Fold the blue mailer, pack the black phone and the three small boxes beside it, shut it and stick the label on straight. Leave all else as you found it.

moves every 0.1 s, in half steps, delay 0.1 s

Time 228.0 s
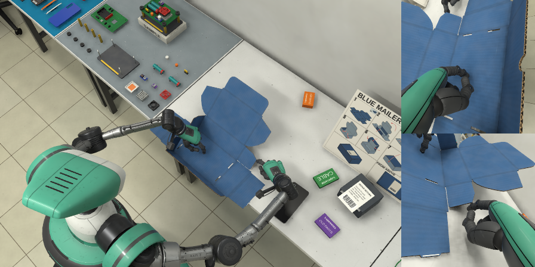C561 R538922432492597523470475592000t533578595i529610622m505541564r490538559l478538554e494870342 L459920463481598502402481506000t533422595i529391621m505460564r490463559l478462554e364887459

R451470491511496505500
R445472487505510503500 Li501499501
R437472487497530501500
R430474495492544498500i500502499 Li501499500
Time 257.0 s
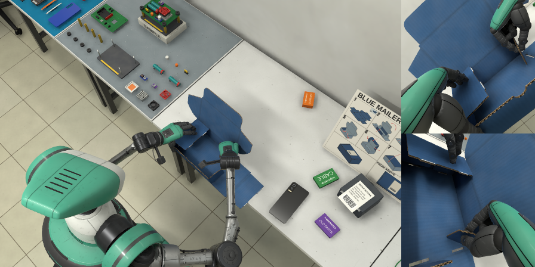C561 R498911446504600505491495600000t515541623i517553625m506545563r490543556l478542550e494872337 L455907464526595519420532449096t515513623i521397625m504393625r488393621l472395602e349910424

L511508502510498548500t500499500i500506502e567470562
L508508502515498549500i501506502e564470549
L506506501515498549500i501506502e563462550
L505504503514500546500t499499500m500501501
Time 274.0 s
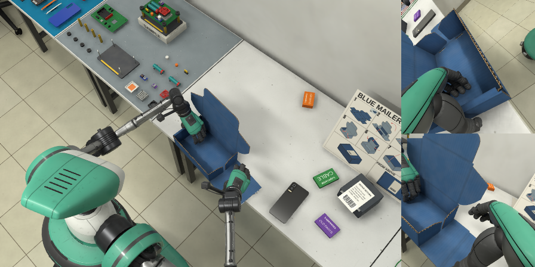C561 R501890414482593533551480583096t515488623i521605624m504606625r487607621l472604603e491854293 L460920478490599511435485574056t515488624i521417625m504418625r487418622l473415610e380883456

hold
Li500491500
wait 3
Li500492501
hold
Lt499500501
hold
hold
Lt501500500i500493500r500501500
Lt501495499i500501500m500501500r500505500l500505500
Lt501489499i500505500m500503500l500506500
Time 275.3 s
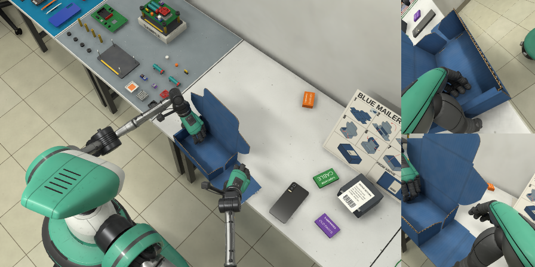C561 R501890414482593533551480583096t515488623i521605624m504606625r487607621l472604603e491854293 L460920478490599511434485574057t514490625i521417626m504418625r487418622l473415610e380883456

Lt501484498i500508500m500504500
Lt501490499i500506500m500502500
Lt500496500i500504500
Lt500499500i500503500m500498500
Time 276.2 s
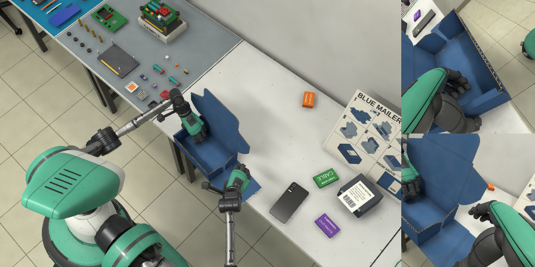C561 R501890413481592533552480583096t515488623i521605624m504606625r487607621l472604603e491854293 L460920478490599511434485574053t515487624i521418625m504420625r487422622l473421610e380883455

R489504507502498504500 Lm500498501
R484504507503498507500e496516500 Li500499501
R477504507505496508500e493526500 Lt500499500
R472504507505496510500e489530498 Lm500499500
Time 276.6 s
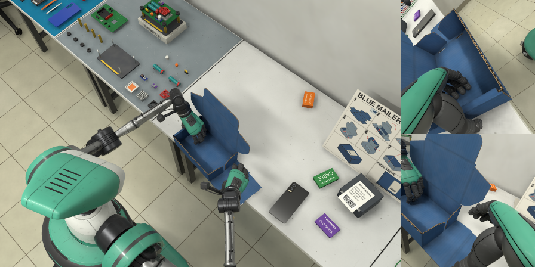C561 R499891414479592534551480584096t515488623i521605624m504606625r487607621l472604603e491855293 L460920478490599512434485574057t515490625i521418625m504419625r487422622l473421610e380883455

R472504507506496513500e488532497 Lt500497500i500500501
R472502504508498514500e483534494
R473502498509500515500e477538488 Lt500498500
R476502493508502517500e472540485
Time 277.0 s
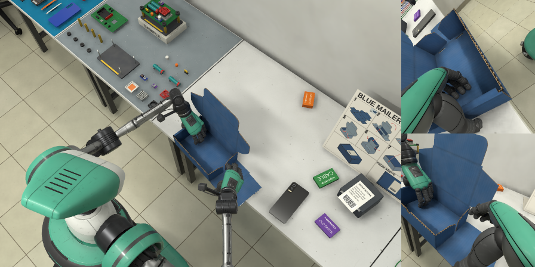C561 R493891415471588538550481584096t515488623i521605624m504606625r487607621l472604603e488862292 L460920478490599511434485574056t515490624i521418625m504419625r487422622l473421610e380883455

R482504487508504517500e467540482 Lt500499500
R488504481508506517500e461538476 Li500499500
R495506474508508517500e455536470
R502508466507510516500e452532468
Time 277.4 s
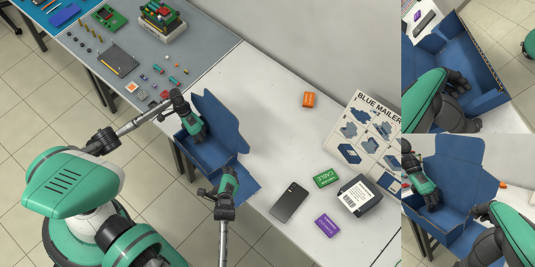C561 R488891412462582544555481582096t515488623i521605624m504606625r487607621l472604603e482869288 L460920478490599511434485574056t515490624i521419625m504419625r487422622l473421610e380883455

R507510458503512514500e448524466
R512512451502514513500e445518464 Lt500499500
R515512448500514512500e446510462
R517514445499514509500e448502463
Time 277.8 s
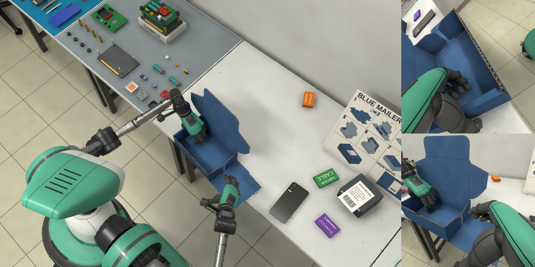C561 R489892404459576550563484576096t515488623i521605624m504606625r487607621l472604603e471875281 L460920478490599512434485574057t515490624i521418625m504418625r487422622l473421610e380883455

R520514444496514507500e449498464
R517514445495514504500e453492466
R517514449495514504500e458486469
R515512453493512503500e463484472
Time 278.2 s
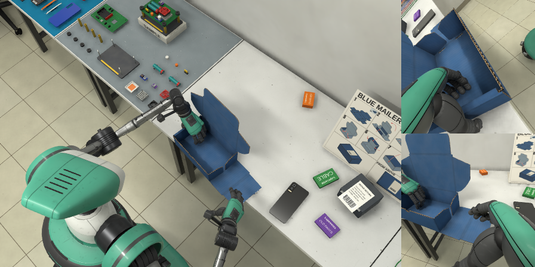C561 R493894392460575554571488569096t515488623i521605624m504606625r487607621l472604603e461875273 L460920478490599512434485574057t515490624i521419625m504419625r487422622l473421610e380883455

R513508459494508501500e469486478
R508508468494506501500e477488484
R506508478e484490488
R505504489497504501500e491494495
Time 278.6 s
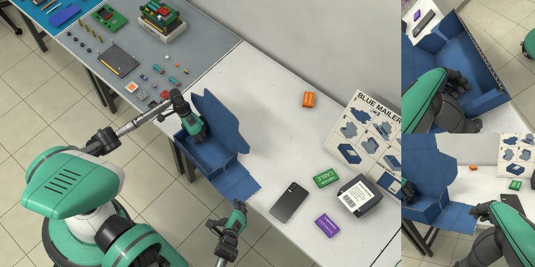C561 R495896383463576554576491564096t515488623i521605624m504606625r487607621l472604603e454872268 L460920478490599512434485574057t515490624i521419625m504419625r487422622l473421610e380883455

hold
hold
hold
hold
hold
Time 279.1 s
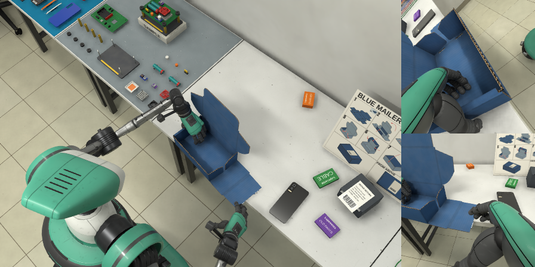C561 R496897382464576554577492563096t515488623i521605624m504606625r487607621l472604603e453871267 L460920478490599512434485574057t515490624i521419625m504419625r487422622l473421610e380883455

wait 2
R501540491
R499578483501498503500
R499602483510498511500
R498604492522500518500
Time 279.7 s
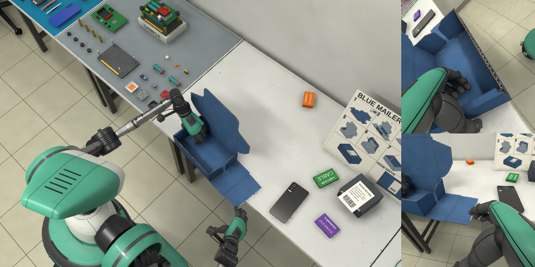C561 R496906379462575554577493564096t515488623i521605624m504606625r487607621l472604603e450873267 L460920478490599512434485574057t515490624i521418625m504419625r487422622l473421610e380883455

R498608496532502524500
R495602504534502525500
R497570524525500517500
R499534544511500509500
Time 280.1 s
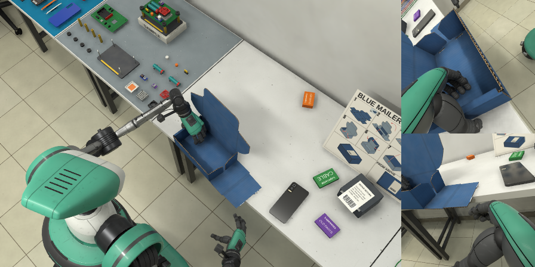C561 R495926379452556568578493562096t515488623i521605624m504606625r487607621l472604603e442884272 L460920478490599512434485574057t515490624i521419625m504419625r487422622l473421610e380883455

R504512554
R505506550
R505502534
R502500515500500500500
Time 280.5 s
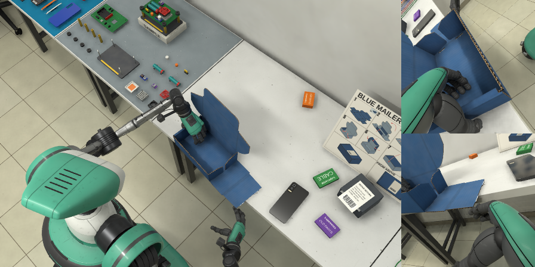C561 R494929389450553569578493562096t515488623i521605624m504606625r487607621l472604603e445890279 L460920478490599512434485574057t515490624i521419625m504419625r487422622l473421610e380883455

R502500504
hold
hold
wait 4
R501496503497500498500
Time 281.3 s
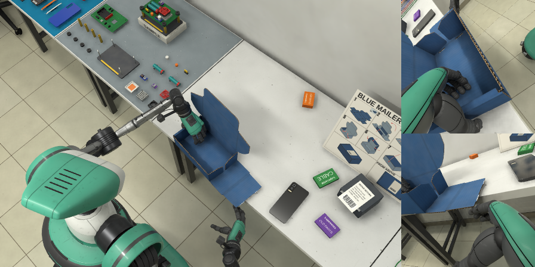C561 R495929390450553569578493562096t515488623i521605624m504606625r487607621l472604603e446890279 L460920478490599512434485574057t515490624i521419625m504419625r487422622l473421610e380883455

R502476504485500486500
R502452508475500473500
R501438514472500466500
R497436520475500468500
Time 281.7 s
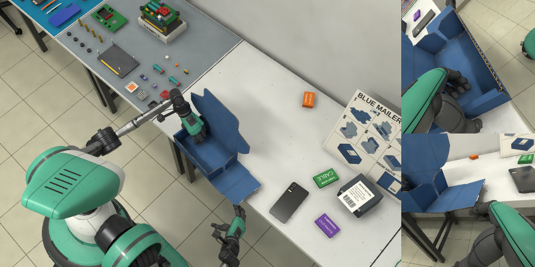C561 R495923390458566562577490563096t515488623i521605624m504606625r487607621l472604603e451884275 L460920478490599512434485574057t515490624i521419625m504419625r487422622l473421610e380883455

R499440525485502474500i501501500
R498444529497502482500
R498448534504502486500
R495450535506502490500
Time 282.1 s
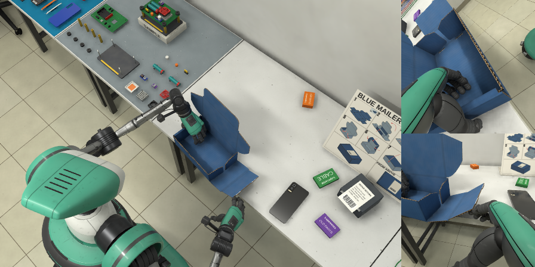C561 R494911395470576558576482563096t515488623i521606624m504606625r487607621l472604603e456880274 L460920478490599512434485574057t515490624i521419625m504419625r487422622l473421610e380883455

R489456540506502490500
R483460546508502491500
R479462550508502491500
R477466549508504491500
